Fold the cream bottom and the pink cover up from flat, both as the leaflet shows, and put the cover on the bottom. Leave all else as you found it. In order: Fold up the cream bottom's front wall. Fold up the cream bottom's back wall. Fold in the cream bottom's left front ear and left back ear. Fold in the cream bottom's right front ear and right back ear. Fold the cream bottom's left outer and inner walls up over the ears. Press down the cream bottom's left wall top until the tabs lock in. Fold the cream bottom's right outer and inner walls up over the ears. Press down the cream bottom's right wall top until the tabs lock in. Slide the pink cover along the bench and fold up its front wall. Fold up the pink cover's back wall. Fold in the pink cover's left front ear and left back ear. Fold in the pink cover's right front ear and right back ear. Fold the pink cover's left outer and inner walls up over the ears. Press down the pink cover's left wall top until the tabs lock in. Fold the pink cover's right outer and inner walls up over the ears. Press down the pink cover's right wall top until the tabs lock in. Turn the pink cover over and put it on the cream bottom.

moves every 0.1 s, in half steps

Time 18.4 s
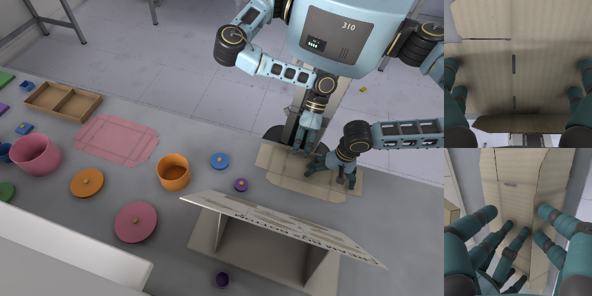C556 R565681371481583448528556578043t519470631i519530631m481527631r481470631e504619422 L588694351500600500406500533112t518572627i519430628m481430628r481570628e660615347

R529516557533500491500m500501501 L504472501t500497501i500505502m500505502r500496502
R524522540541500487500 L511456500i500500501m500501500r500499500
R518522526544502484500m500502500 L518444496t500499502i500499501m500499501r500501501
R517522517544500484500m500502500 L528442493t500506497i500492496m500491496r500508496
R513516511537500486500 L525454494t500506497
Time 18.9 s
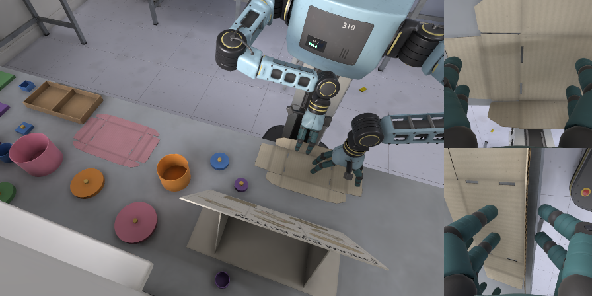C556 R569686378489595471532531590043t519470631i519530631m481529631r481470631e505622422 L591685350500600500406500533112t518572628i519429628m481429628r481571628e665613348

L518472496t500505497
R505504504 L508486501
R501502503
Li500499500
hold
Rt500505501i500494500m500495500r500505501 L497498501501496498500t500492505i500506504m500509505r500493504
